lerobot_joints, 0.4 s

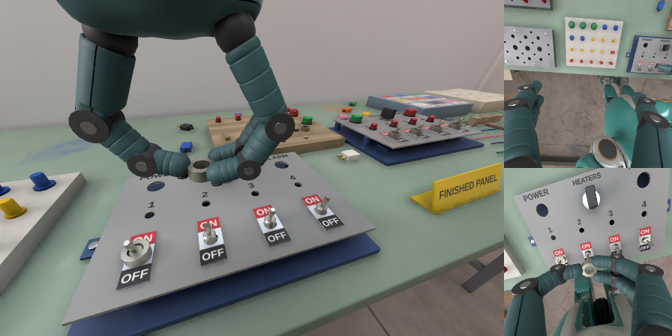R joints 91 39 -66 124 90 -96 -154, 313 -24 102, 0 0 -100, -21 -98 0, 12, tips 0 -15 129, 12 13 131, -12 14 131. L joints 16 138 24 103 -37 99 -59, 306 315 391, 0 0 -100, 0 -100 0, 126, tips 0 75 145, 12 -74 147, -12 -74 147. Torso joints 471. Base. Head -18 33. Camera 192 -27 182, 80 -26 -55, -30 -95 0
{"right_j1.pos": 91.5, "right_j2.pos": 38.6, "right_j3.pos": -66.0, "right_j4.pos": 123.7, "right_j5.pos": 89.8, "right_j6.pos": -95.6, "right_j7.pos": -154.5, "right_grip.pos": 9, "right_thumb_x.pos": 0.0, "right_thumb_y.pos": -15.2, "right_thumb_z.pos": 129.4, "right_index_x.pos": 11.5, "right_index_y.pos": 12.8, "right_index_z.pos": 130.8, "right_middle_x.pos": -11.5, "right_middle_y.pos": 14.0, "right_middle_z.pos": 130.7, "left_j1.pos": 15.7, "left_j2.pos": 137.6, "left_j3.pos": 24.2, "left_j4.pos": 103.0, "left_j5.pos": -36.9, "left_j6.pos": 99.3, "left_j7.pos": -58.6, "left_grip.pos": 100, "left_thumb_x.pos": 0.0, "left_thumb_y.pos": 75.1, "left_thumb_z.pos": 145.4, "left_index_x.pos": 11.5, "left_index_y.pos": -74.1, "left_index_z.pos": 146.5, "left_middle_x.pos": -11.5, "left_middle_y.pos": -74.1, "left_middle_z.pos": 146.5, "t1.pos": 471.3, "forward.pos": 0.0, "left.pos": 0.0, "turn_left.pos": 0.0, "pan.pos": -17.7, "tilt.pos": 33.0}

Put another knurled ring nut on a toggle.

{"right_j1.pos": 88.5, "right_j2.pos": 36.3, "right_j3.pos": -69.9, "right_j4.pos": 124.3, "right_j5.pos": 84.3, "right_j6.pos": -93.6, "right_j7.pos": -155.2, "right_grip.pos": 0, "right_thumb_x.pos": 0.0, "right_thumb_y.pos": -12.6, "right_thumb_z.pos": 128.4, "right_index_x.pos": 11.5, "right_index_y.pos": 11.6, "right_index_z.pos": 130.3, "right_middle_x.pos": -11.5, "right_middle_y.pos": 10.1, "right_middle_z.pos": 128.7, "left_j1.pos": 15.7, "left_j2.pos": 137.6, "left_j3.pos": 24.2, "left_j4.pos": 103.1, "left_j5.pos": -36.9, "left_j6.pos": 99.3, "left_j7.pos": -58.6, "left_grip.pos": 100, "left_thumb_x.pos": 0.0, "left_thumb_y.pos": 75.1, "left_thumb_z.pos": 145.4, "left_index_x.pos": 11.5, "left_index_y.pos": -74.1, "left_index_z.pos": 146.5, "left_middle_x.pos": -11.5, "left_middle_y.pos": -74.1, "left_middle_z.pos": 146.5, "t1.pos": 471.2, "forward.pos": 0.0, "left.pos": 0.0, "turn_left.pos": 0.0, "pan.pos": -17.7, "tilt.pos": 32.9}
